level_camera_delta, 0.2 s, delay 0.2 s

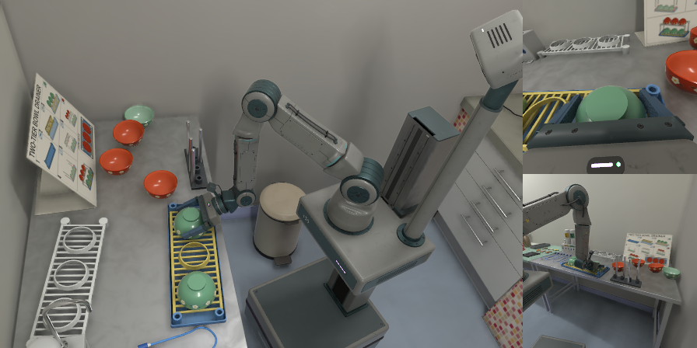R -124 1200 892, -86 42 -27, -28 5 96, 107. Base. Camera 2047, 8 72 69, 99 -11 0

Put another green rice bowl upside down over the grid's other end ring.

R502500500500500500498 B500500500
